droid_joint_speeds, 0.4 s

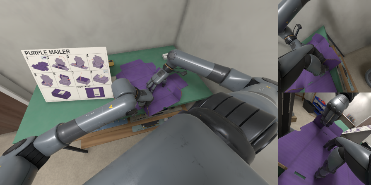R joints -19 71 8 115 106 -75 -74, 376 -375 17, 0 1 -100, 12 99 1, 87, tips 16 -5 124, 28 98 125, 6 100 123, -17 99 121. L joints 53 14 -74 114 51 -66 5, 305 -218 55, 2 1 -100, 12 99 1, 0, tips 17 -38 123, 24 -51 125, 6 -52 124, -13 -48 121. Torso joints 664. Base. Head -35 55. Camera 105 -39 559, 47 -33 -82, -57 -82 0

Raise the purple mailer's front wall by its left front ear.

[0.00, 0.00, 0.00, 0.00, 0.00, 0.00, 0.00, 0.10, 0.000, 0.000, 0.000, 0.000, 0.000, 0.000, 0.000, 0.000, 0.000, 0.000, 0.000, 0.000, 0.04, -0.12, 0.32, -0.50, 0.88, -0.09, -0.36, 1.00, 0.000, 0.000, 0.000, 0.000, 0.000, 0.000, 0.000, -0.003, 0.002, 0.000, 0.000, 0.000, 0.000, 0.000, 0.000, 0.000, 0.00, 0.00]
